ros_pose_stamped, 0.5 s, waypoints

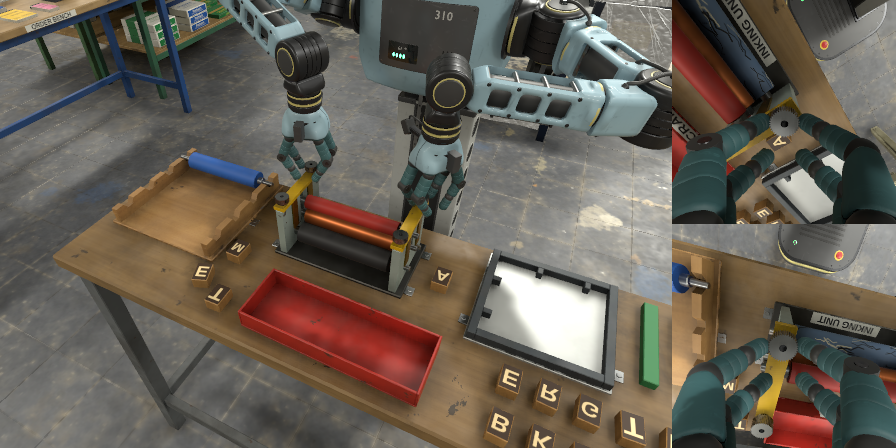R 418 -109 963, 0 0 -100, -25 97 0, 23, tips 18 -20 132, 19 19 132, -19 19 131, -19 -19 131. L 406 131 963, 0 0 -100, -84 55 0, 23, tips 19 20 132, 19 -19 132, -19 -17 131, -19 19 131. Base. Camera 1025 273 1469, -65 -35 -67, -46 89 -1
right_pose: {position: {x: 0.4178, y: -0.1093, z: 0.9632}, orientation: {x: -0.127, y: 0.992, z: -0.001, w: 0.001}}
right_gripper: {position: 0.0225}
right_thumb: {thumb_x: 0.0184, thumb_y: -0.0202, thumb_z: 0.1315}
right_index: {index_x: 0.0186, index_y: 0.0186, index_z: 0.1320}
right_middle: {middle_x: -0.0186, middle_y: 0.0186, middle_z: 0.1314}
right_ring: {ring_x: -0.0186, ring_y: -0.0190, ring_z: 0.1312}
left_pose: {position: {x: 0.4064, y: 0.1311, z: 0.9632}, orientation: {x: -0.476, y: 0.879, z: 0.000, w: 0.000}}
left_gripper: {position: 0.0228}
left_thumb: {thumb_x: 0.0190, thumb_y: 0.0197, thumb_z: 0.1316}
left_index: {index_x: 0.0186, index_y: -0.0194, index_z: 0.1316}
left_middle: {middle_x: -0.0186, middle_y: -0.0169, middle_z: 0.1309}
left_ring: {ring_x: -0.0186, ring_y: 0.0190, ring_z: 0.1310}
base: {forward: 0.0000, left: 0.0000, turn_left: 0.000}

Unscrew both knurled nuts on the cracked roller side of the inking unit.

right_pose: {position: {x: 0.4123, y: -0.1011, z: 0.9631}, orientation: {x: -0.399, y: 0.917, z: 0.000, w: 0.000}}
right_gripper: {position: 0.0051}
right_thumb: {thumb_x: 0.0184, thumb_y: -0.0026, thumb_z: 0.1243}
right_index: {index_x: 0.0186, index_y: -0.0083, index_z: 0.1187}
right_middle: {middle_x: -0.0186, middle_y: -0.0065, middle_z: 0.1205}
right_ring: {ring_x: -0.0186, ring_y: 0.0060, ring_z: 0.1204}
left_pose: {position: {x: 0.3963, y: 0.1342, z: 0.9631}, orientation: {x: -0.702, y: 0.712, z: 0.000, w: -0.001}}
left_gripper: {position: 0.0054}
left_thumb: {thumb_x: 0.0189, thumb_y: 0.0039, thumb_z: 0.1251}
left_index: {index_x: 0.0186, index_y: 0.0047, index_z: 0.1211}
left_middle: {middle_x: -0.0186, middle_y: 0.0043, middle_z: 0.1212}
left_ring: {ring_x: -0.0186, ring_y: -0.0029, ring_z: 0.1213}
base: {forward: 0.0001, left: 0.0000, turn_left: 0.000}
